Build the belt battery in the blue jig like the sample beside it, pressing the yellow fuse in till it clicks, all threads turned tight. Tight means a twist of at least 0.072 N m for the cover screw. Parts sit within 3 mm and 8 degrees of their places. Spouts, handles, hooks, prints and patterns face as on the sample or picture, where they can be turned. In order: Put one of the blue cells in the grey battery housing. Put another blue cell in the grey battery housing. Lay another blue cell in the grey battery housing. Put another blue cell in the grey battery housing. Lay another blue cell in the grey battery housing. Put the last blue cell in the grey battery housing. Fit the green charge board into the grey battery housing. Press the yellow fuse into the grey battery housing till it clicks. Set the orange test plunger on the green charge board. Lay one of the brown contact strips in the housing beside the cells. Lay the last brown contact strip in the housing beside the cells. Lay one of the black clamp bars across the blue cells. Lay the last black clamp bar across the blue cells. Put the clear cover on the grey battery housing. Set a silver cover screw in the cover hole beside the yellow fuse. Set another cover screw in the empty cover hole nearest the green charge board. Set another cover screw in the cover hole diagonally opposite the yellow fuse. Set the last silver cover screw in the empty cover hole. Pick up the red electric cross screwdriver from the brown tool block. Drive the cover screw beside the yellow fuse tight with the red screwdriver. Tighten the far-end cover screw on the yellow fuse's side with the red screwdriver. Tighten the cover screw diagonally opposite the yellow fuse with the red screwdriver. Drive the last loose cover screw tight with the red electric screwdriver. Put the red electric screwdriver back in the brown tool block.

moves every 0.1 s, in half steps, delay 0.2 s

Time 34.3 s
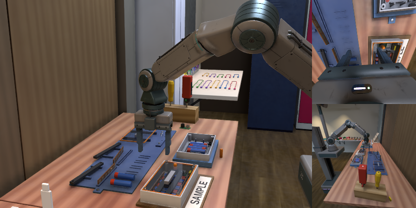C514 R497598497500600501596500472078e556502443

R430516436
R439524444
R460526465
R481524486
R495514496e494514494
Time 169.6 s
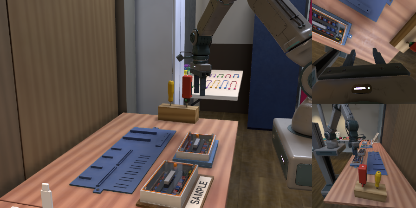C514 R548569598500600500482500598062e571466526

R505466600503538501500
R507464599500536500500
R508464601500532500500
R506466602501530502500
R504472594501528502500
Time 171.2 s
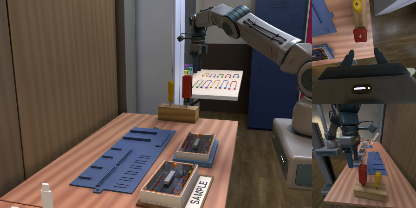C514 R552555645501600500536499593062e576498560

B530500500
R494502501500500500500 B526500500
B513500500
R508496498
hold
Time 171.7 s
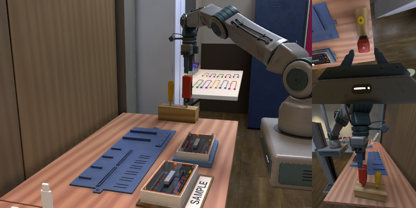C514 R540555647501600500536499593062e564498562

R500500500
hold
hold
hold
R499512498
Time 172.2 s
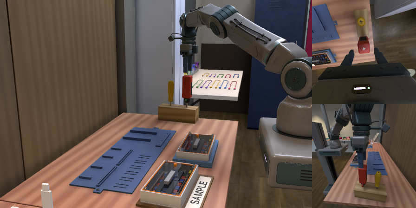C514 R541555647500600501536499593062e565498562

R498528497
R498548497
R499564498
R500572500
R500570500
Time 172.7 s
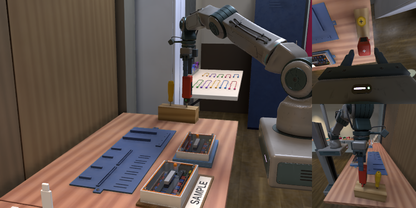C514 R541563647500600501536499593062e563499561

R500554500
R499534498
R499516498
R500504500
hold
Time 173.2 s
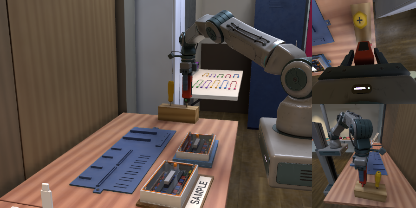C514 R541577647500600500536500593062e562503562

R503500501500500500469
R500500500
hold
hold
hold
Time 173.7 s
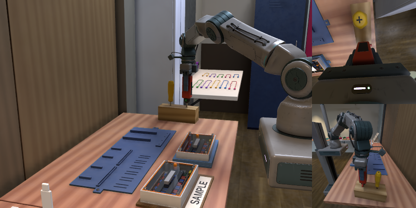C514 R541577647500600501536499593042e562503562

hold
R500488500
R500472500
R500444500
R500420500
R501404502
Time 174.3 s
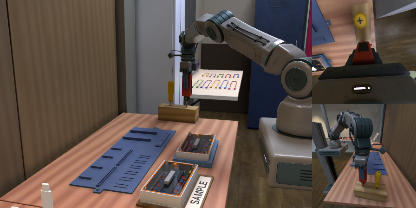C514 R541572647500600500536500593042e562501562

R502402495
R507428464e492440461
R513460429
R516484404
R522498399
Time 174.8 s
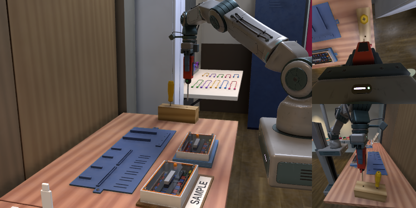C514 R542553642500600501536500593042e564493558

R522506399
R519510398
R519510398
R522510399
R522508399e519452428
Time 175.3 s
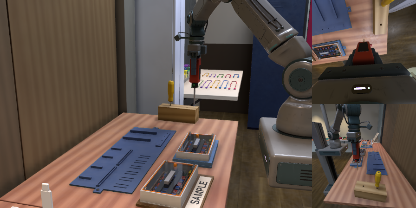C514 R547554612500600501536499593042e564465530

R519508398
R519510398
R523510401
R521510402
R518512401
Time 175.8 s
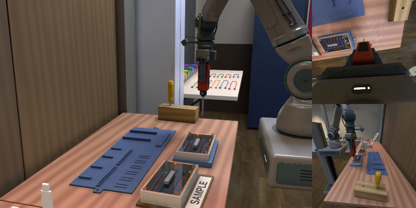C514 R553557584499600501537499593042e572453511

R517514408
R517516420
R513516445
R506514469
R502508487
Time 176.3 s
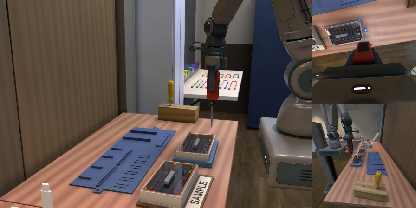C514 R557562562499600501537499593042e585446500

hold
hold
hold
R500504500
R500510500
R500514500
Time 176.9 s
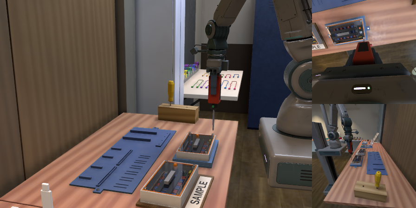C514 R558563560500600500537500593042e584446500

R500516500
R500518500
R500518500
R500514500
R500516500
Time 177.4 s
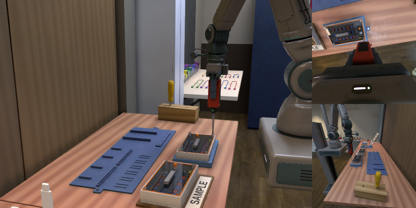C514 R557567560499600500537500593042e582447502

hold
hold
hold
R499516498
hold
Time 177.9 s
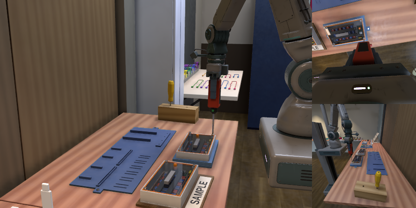C514 R558567560499600500537500593042e581447502

hold
R500516500
hold
R500516500
hold
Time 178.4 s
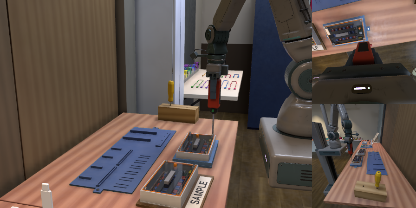C514 R558567560499600500537500593042e581447502

hold
R499516498
hold
hold
hold
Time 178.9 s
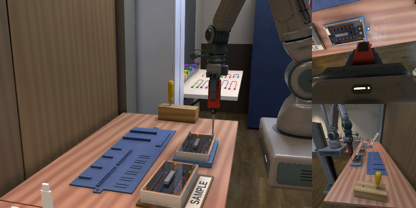C514 R557568560499600500537500593042e581447502

R500516500
hold
hold
hold
hold
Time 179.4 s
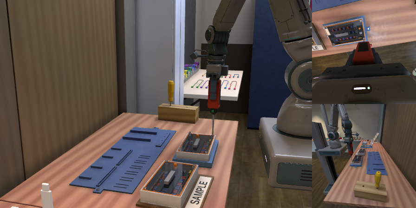C514 R557568560499600500537500593042e581447502

hold
R500516500
hold
hold
hold
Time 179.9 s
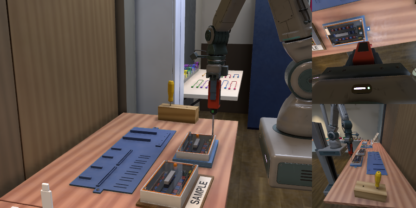C514 R557568560499600500536500593042e580447502

hold
hold
R500508500500498500500
R500502500500494500500
R500498500500492500500
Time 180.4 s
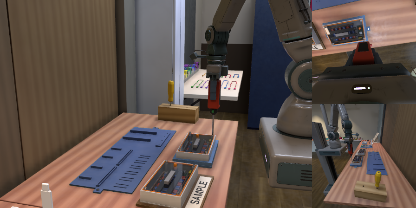C514 R557568560500600500534500594042e581447502

R502492499500494500500
R500482500500496500500
R500476500
R500482500
hold
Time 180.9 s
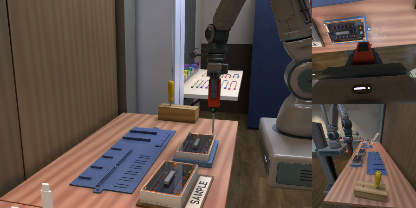C514 R557566560500600500530500595042e582447502

hold
hold
R499488494
R496478484500502500500
R487476457
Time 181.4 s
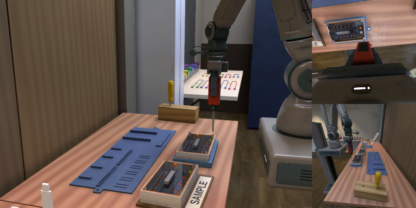C514 R557564560500600500530500595042e584446501

R478482428500504500500
R472488408500504500500
R471496399500504500500
R470500397
R469502398498504501500
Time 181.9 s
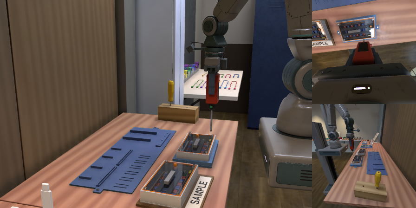C514 R552560543500600501533499595042e595443495

R472506404498504501500
R476510415498504501500
R482512443
R491512468500502500500
R495508487
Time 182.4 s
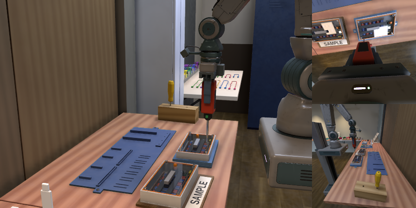C514 R544562518499600500536500593042e602442492

hold
hold
hold
R500504500
R500512500
R500516500
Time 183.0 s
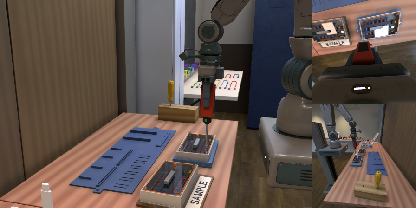C514 R543564515499600501536500593042e600442491

R501516502
R503516501
R500516500
R500518500
hold
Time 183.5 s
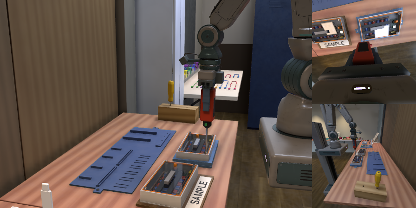C514 R544567515499600500536500593042e596442490

R500518500
hold
hold
R500518500
hold
